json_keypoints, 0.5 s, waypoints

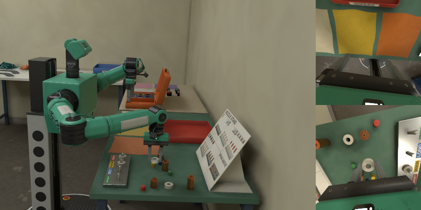R 570 -373 97, 0 0 -100, -99 -12 0, 37. L 351 181 239, 0 0 -100, 0 -100 0, 110. Base. Camera 684 -1715 713, -8 96 -26, 99 10 5
{"right": {"points": [569.5, -372.8, 217.4, 597.9, -369.6, 97.4, 541.5, -376.2, 97.3]}, "left": {"points": [351.4, 180.8, 358.9, 351.1, 115.9, 238.9, 351.0, 245.9, 238.9]}, "base": [0.0, 0.0, 0.000]}

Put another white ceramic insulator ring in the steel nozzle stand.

{"right": {"points": [424.7, -380.7, 205.6, 433.9, -379.2, 85.5, 414.1, -381.6, 85.6]}, "left": {"points": [351.2, 180.6, 359.1, 351.0, 115.7, 239.0, 351.0, 245.7, 239.1]}, "base": [0.1, -0.1, 0.000]}
